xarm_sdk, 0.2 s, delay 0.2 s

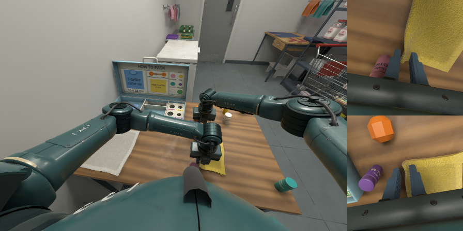R 562 -85 41, 6 -2 -100, -1 -100 2, 17. L 346 -79 42, 1 -1 -100, 0 -100 1, 18. Base. Head 8 45. Camera 110 12 554, 70 10 -71, 14 -99 0
right.set_servo_cartesian([561.6, -85.2, 41.4, 178.8, -3.6, -0.2])
right.set_gripper_position(135)
left.set_servo_cartesian([346.2, -78.8, 41.9, 179.5, -0.7, -0.1])
left.set_gripper_position(135)
base.move(0.0, 0.0, 0.0)
head.move(8.0, 45.0)

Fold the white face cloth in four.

right.set_servo_cartesian([562.0, -83.8, 82.5, 179.3, -3.5, -0.2])
right.set_gripper_position(153)
left.set_servo_cartesian([346.0, -78.2, 82.4, 179.2, -0.3, -0.1])
left.set_gripper_position(170)
base.move(0.0, 0.1, 0.0)
head.move(8.2, 45.0)
